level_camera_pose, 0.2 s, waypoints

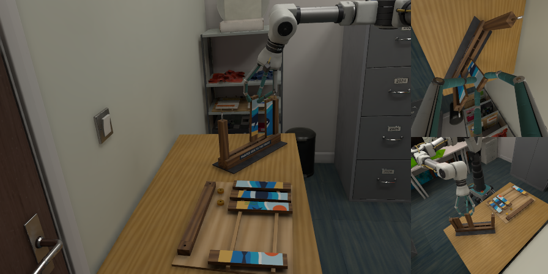R 157 371 1219, -28 91 30, -62 -41 67, 30, tips 0 -15 195, 23 7 198, -24 7 198. Base. Camera 595, -3 38 92, 100 8 0
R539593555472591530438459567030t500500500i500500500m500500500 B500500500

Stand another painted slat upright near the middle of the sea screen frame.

R540594554472591530438459567015t500501501i483497495m517497496
